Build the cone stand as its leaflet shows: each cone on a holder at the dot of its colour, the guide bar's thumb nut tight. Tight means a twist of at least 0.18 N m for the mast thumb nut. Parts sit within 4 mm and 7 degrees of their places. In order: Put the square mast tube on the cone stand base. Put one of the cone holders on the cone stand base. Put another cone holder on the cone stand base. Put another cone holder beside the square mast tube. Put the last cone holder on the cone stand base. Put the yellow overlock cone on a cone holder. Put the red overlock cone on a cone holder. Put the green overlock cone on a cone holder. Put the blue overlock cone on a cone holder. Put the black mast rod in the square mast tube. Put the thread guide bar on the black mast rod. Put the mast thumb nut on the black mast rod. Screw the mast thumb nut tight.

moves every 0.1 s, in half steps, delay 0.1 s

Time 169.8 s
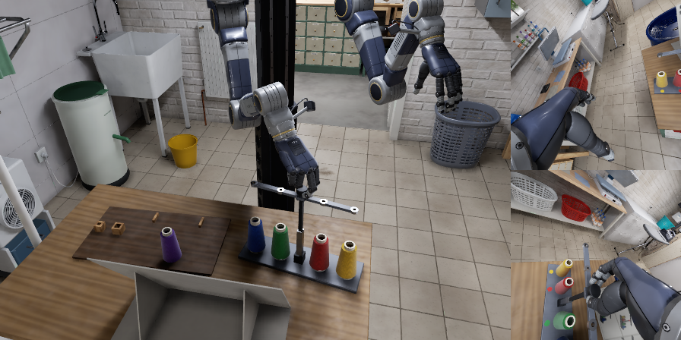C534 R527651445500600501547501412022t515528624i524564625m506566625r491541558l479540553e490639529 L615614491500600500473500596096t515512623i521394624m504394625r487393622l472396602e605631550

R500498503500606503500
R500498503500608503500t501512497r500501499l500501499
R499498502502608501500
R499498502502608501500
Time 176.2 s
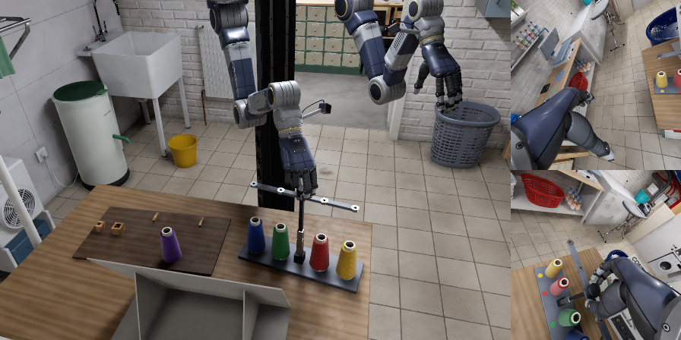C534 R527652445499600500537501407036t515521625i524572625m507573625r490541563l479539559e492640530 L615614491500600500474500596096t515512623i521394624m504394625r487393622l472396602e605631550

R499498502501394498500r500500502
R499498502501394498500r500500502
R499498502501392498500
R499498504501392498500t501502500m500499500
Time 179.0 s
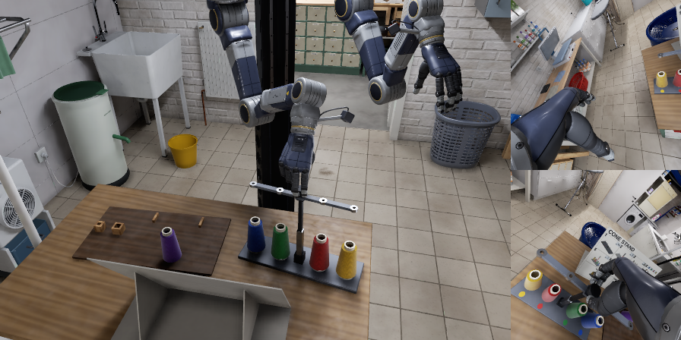C534 R527652445501600500460501408022t515528624i524564625m506567625r490542557l478541551e500637529 L615614491500600500473500596096t515512623i521394624m504394625r487393622l472396602e605631550

R499500504502608501500
R499498504502582501500t501505499i500498500m500497499r500501500
R498498503502538501500t499500500i500500501m500499500r500499500
Rt500498500i500502500m500502500
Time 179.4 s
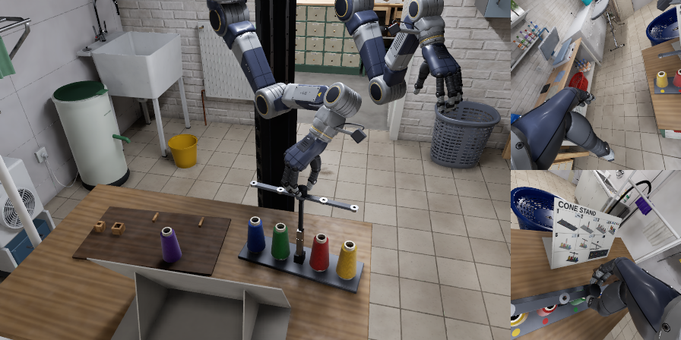C534 R527652445501600500409500459023t515528624i524564625m506567625r490543556l478542551e512625521 L615614491500600500473500596096t515512623i521394624m504394625r487393622l472396602e605631550

Rt500498500i500503500m500503500r500499500
R498500503500476500500t501497500i500504500m500504500
R499500502500434500500t500496500i500505500m500504500r500499502l500499501
R499498502500404500500i500504500m500502500r500497503l501497503
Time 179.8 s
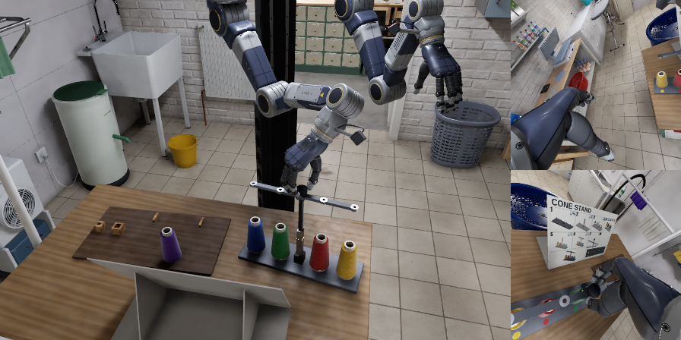C534 R527652445500600500410500456029t515525624i524568625m506570625r490542556l478542551e512625521 L615614491500600500474500596096t515512623i521394624m504394625r487393622l472396602e605631550

R498498503500394500500i500503500m500501500r500499506l501498505
R496498502498394499500l500499503
R499498502498394499500t500499500r500500503l500500502
R499500502500394500500r500500502l500500502
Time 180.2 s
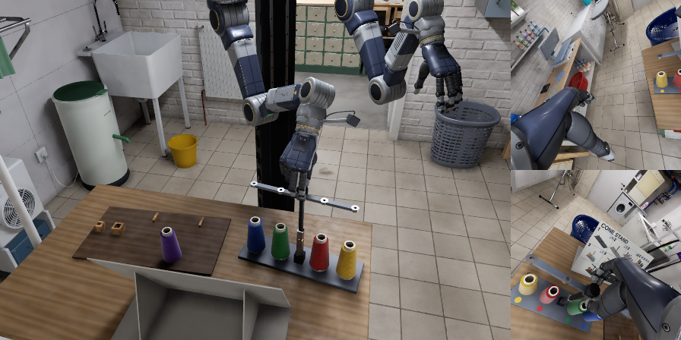C534 R527652445500600501464501407035t515522624i524572626m506572625r490540562l479539555e500637529 L615614491500600500474500596096t515512623i521394624m504394625r487393622l472396602e605631550

R499500502500394500500r500500502
R499498502500392497500r500500502
R499498502500392497500r500500502l500500502
R499498502501394498500r500500502
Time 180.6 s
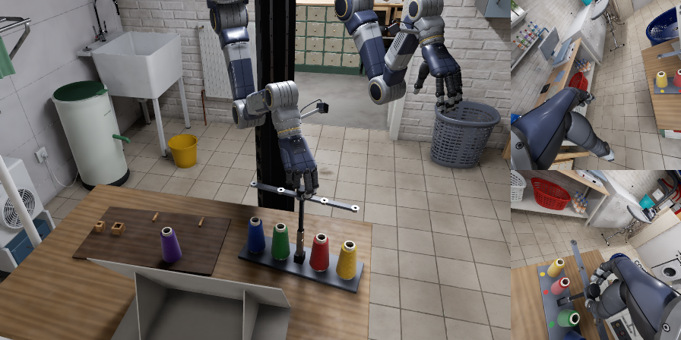C534 R528652445499600501543501410036t515522624i524572626m506572625r490540564l478539557e491640530 L615614491500600500474500596096t515512623i521394624m504394625r487393622l472396602e605631550

R499498502500394500500
R499498502501392498500l501500501
R500498503501392498500
R500498503501394498500t500502500i500498500m500499500
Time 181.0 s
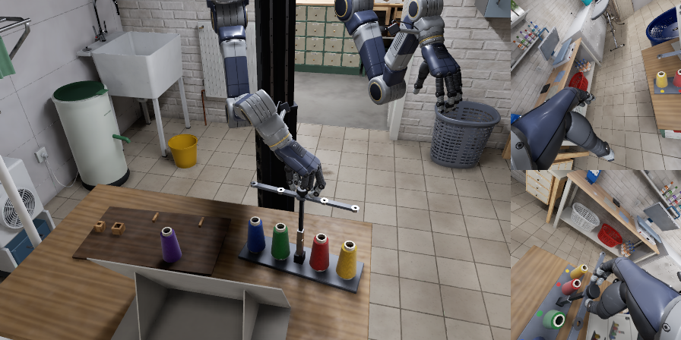C534 R528652445499600500595501468036t515521624i524572626m506572625r490540566l478539559e486632518 L615614491500600500473500596096t515512623i521394624m504394625r487393622l472396602e605631550

R499498504501396498500t501506499i500496499m500497499r500500499l500500499
R496496505501418498500t500505500i500494500m500495500r499500500l500500501
R498496503500460500500l500500501
Rt500502500i500496500m500496500l500500501
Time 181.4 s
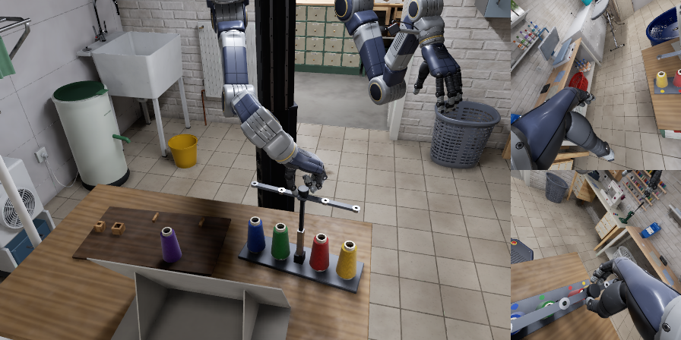C534 R528652445500600500592500540028t515526624i524568625m506569625r490540566l479539559e487615503 L615614491500600500473500596096t515512623i521394624m504394625r487393622l472396602e605631550

Rt500500501i500495500m500495500
R499498504t500499500i500495500m500500501
Rt500502500i500499500m500500499
Rt501508498i499500499m500499499r501500499l500500499
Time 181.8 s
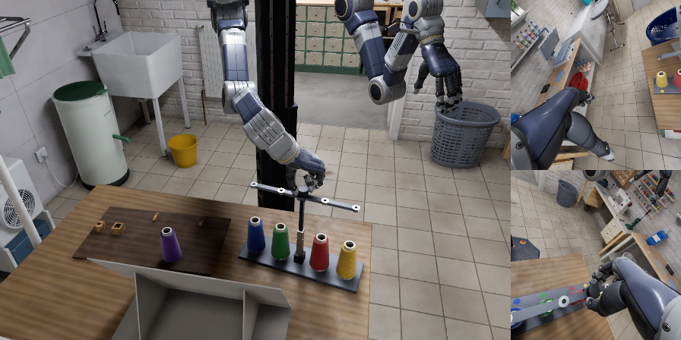C534 R528652445499600500590501543025t515524625i524563626m506566626r490540566l479539560e487614502 L615614491500600500474500596096t515512623i521394624m504394625r487393622l472396602e605631550

R500498503500504500500t501509498m500497499r501500497l501500497
R499498504498536499500t501506498i499498499m500498499
R498498503498574499500t500506499i500496499m500496499r500500497l501501497
R498498503500596500500t501507499r500500497l501500497
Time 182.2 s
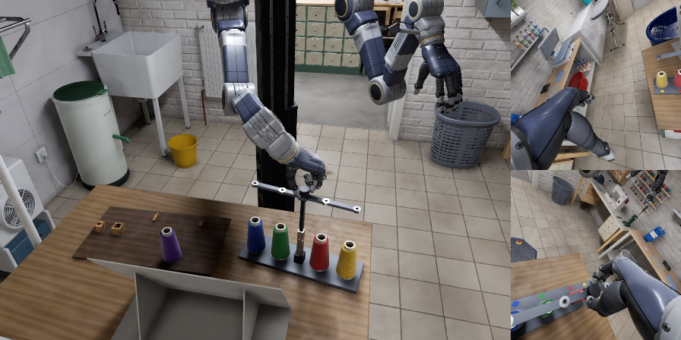C534 R528652445499600500594501533024t515527624i523565625m506567625r490540564l479539558e486618505 L615614491500600500473500596096t515512623i521394624m504394625r487393622l472396602e605631550

R498498503500604500500t501508498i500496499m500495498l500500498
R498498503498606499500t502510498i499496499r500500497l500500498
R500498503498606499500m499495498r500500497l500500498
R502498501501606498500l500501498
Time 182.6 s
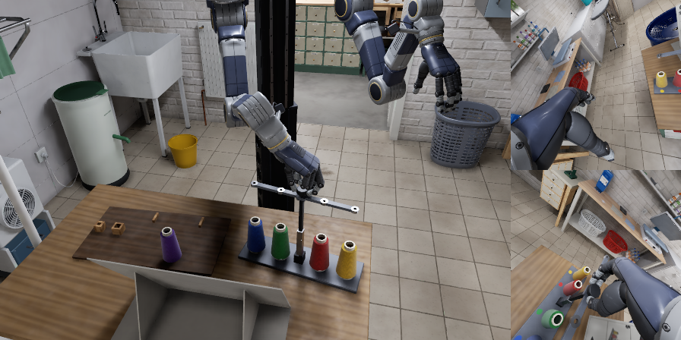C534 R527652445499600499591500459023t514527624i524564625m507566625r491540561l479539555e486634520 L615614491500600500474500596096t515512623i521394624m504394625r487393622l472396602e605631550

R500498500501606498500t502511498i499495499m500494499r499501498l500501498
R499498502500606500500
R499498502499606502500
R499500502499606502500t502511497r500501499l500501499
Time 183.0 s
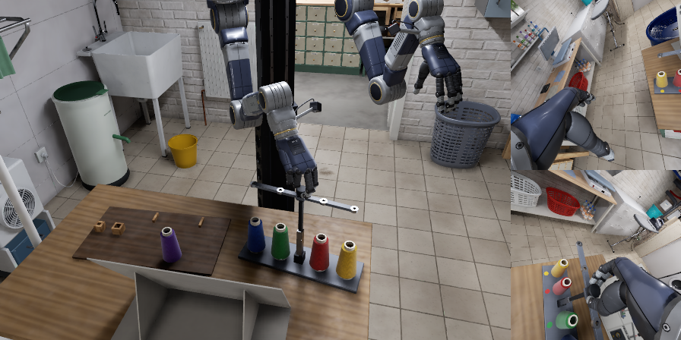C534 R527652445500600500535500406023t514528624i524564625m507566625r490541558l479540552e490640530 L615614491500600500473500596096t515512623i521394624m504394625r487393622l472396602e605631550

R500500503502608501500
R500500503502608501500
R499500502502608501500m499493497r500501499l500501499
R499500502502608501500
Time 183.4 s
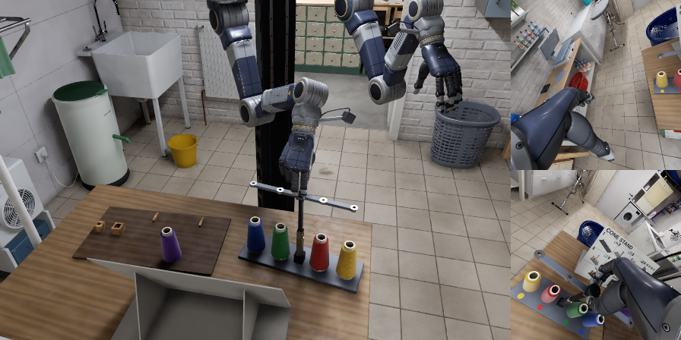C534 R527652445501600500456500410023t515528624i524564625m507566626r490541557l478541551e500637529 L615614491500600500473500596096t515512623i521394624m504394625r487393622l472396602e605631550

R499500504502606501500t502510498m499494498
R499498504502574501500t501505499i500498499m500498499
R499498504502530501500t500499500i500501500m501501500r500499501l500499501
Rt500499500i500502500m501502500
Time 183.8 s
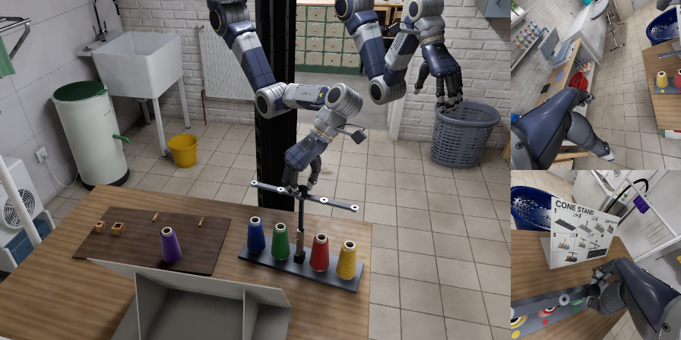C534 R527652445500600500408500460023t515527624i524564625m506566625r490542556l478542551e513624520 L615614491500600500473500596096t515512623i521394624m504394625r487393622l472396602e605631550

Rt500497500i500503500m500503500
R496498502500468500500t500496500i500504500m500504500
R497500500500426500500t500495500i500506500m500505500r500500502l501500501
R497500500500402500500t501497500i500505500m500503500r500500504
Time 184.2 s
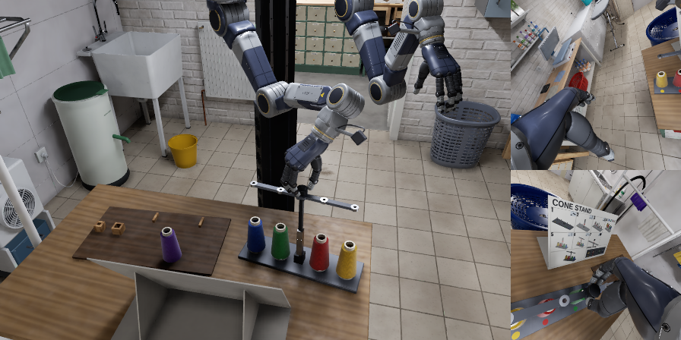C534 R527652445500600500411500454030t514524624i524567625m506570625r490541557l478541552e512626521 L615614491500600500474500596096t515512623i521394624m504394625r487393622l472396602e605631550

R498498503500394500500r500499503l501498505
R498498503498392499500r500499506l500499503
R499498502498392499500l500499502
R499498502500394500500r500501503l500500502
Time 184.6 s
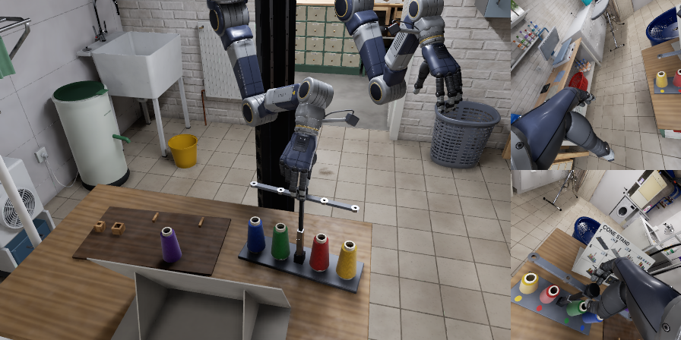C534 R527652445500600500468500405036t515521624i524572625m506573625r490540562l479540555e499638530 L615614491500600500474500596096t515512623i521394624m504394625r487393622l472396602e605631550

R499500502500394500500r500500502
R502500501500394497500
R499498502500394497500l500500502
R499498502500392500500
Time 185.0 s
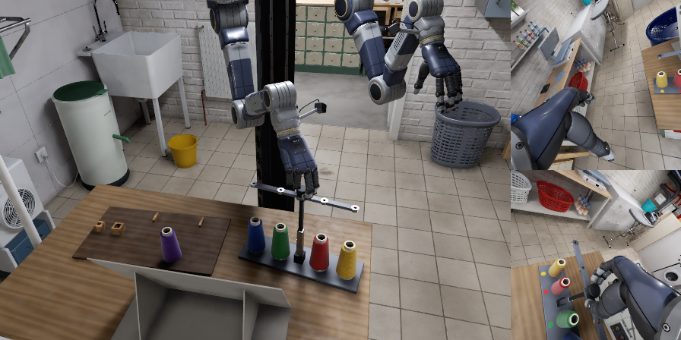C534 R528652445499600500546500411036t515521624i524572625m506573625r490540566l478540557e490640530 L615614491500600500474500596096t515512623i521394624m504394625r487393622l472396602e605631550

R499498502501392498500
R499498502501392498500l501500501
R498498503501392498500t500502500i500499500m500498500
R498498503501396498500t500503500m500499500
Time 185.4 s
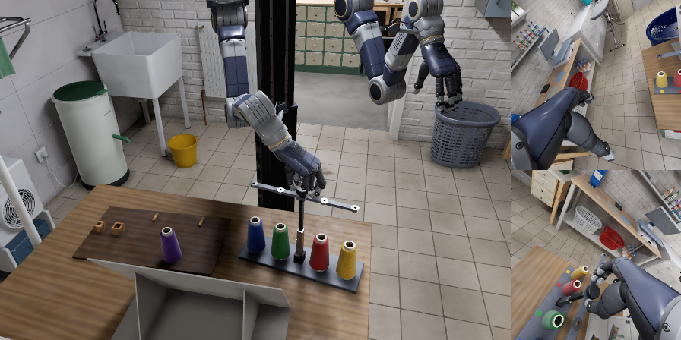C534 R528652445499600499596500472036t515521624i524572625m506573625r490540566l478539559e486632517 L615614491500600500473500596096t515512623i521394624m504394625r487393622l472396602e605631550

R499496504501400498500t500501500
R499496504501426498500t500505500i500495500m500495500
R499496504500466500500
Ri500495500m500495500
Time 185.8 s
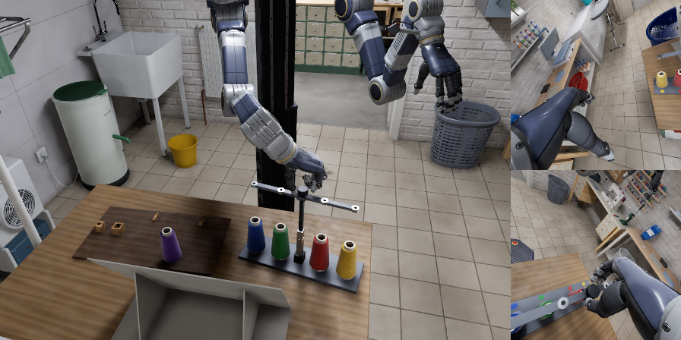C534 R528652445500600500591499540032t515524624i524570625m506570625r490540566l479539559e487615503 L615614491500600500473500596096t515512623i521394624m504394625r487393622l472396602e605631550

Rt500504500i500495500m500495500
Rt500499500i500495500m499500500
Rt500502500i500499500m500499500
Rt500507498i499499499m500498499r500501499l500500499
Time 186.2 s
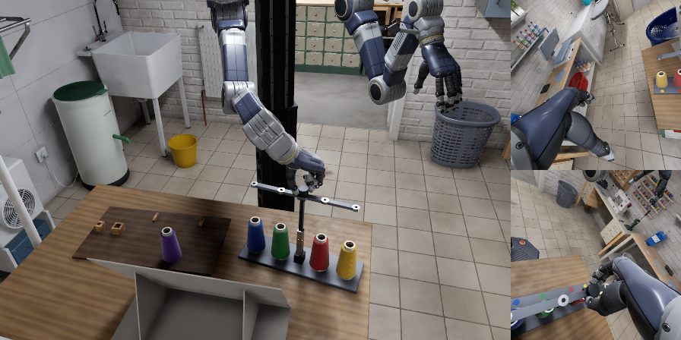C534 R528652445500600500590500544025t515526625i524565626m506566626r490540566l479539559e487614503 L615614491500600500474500596096t515512623i521394624m504394625r487393622l472396602e605631550

R499498502500504500500t501511498i499498499m500496499r500500497l500500497
R499498502500536500500t500508498
R499500504500574500500t501508498i500496499m500496498r500500497l500500497
R498500503500596500500m500495498r500500497
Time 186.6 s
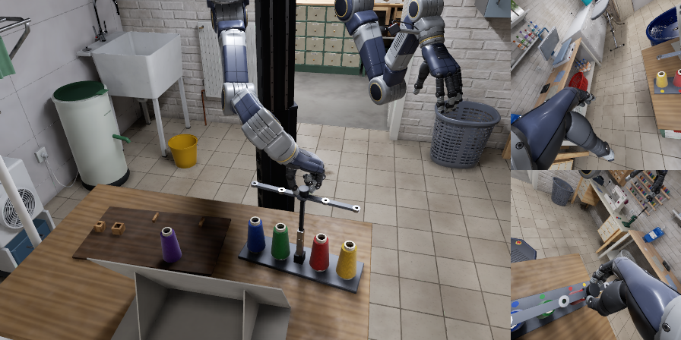C534 R528652445500600500594500533023t515528624i524565625m506566626r490540564l479540557e486617505 L615614491500600500473500596096t515512623i521394624m504394625r487393622l472396602e605631550

R498498503500604500500t502509498i499496499r500500497l501501498
R500498503500606500500t502511497i499495499m500494498r500500497l501501498
R502498501500606500500r500500497l500501498
R502498501500606500500l500500498
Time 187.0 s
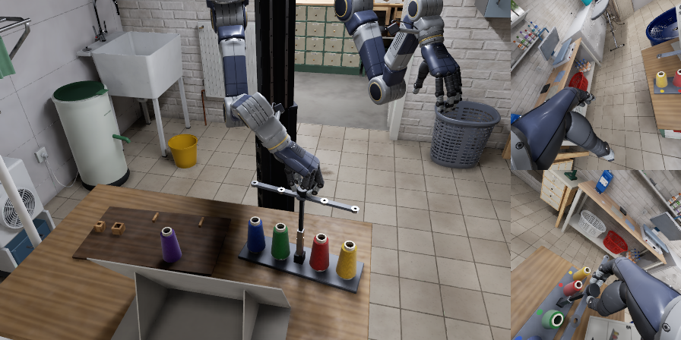C534 R527652445500600500591500460023t515527624i524565625m506566625r491540560l479540554e486634520 L615614491500600500474500596096t515512623i521394624m504394625r487393622l472396602e605631550

R499498502500606500500r499501498l500500498
R499500502499608502500
R499500502499608502500
R500498503502606501500t503511497r500501499l500501499
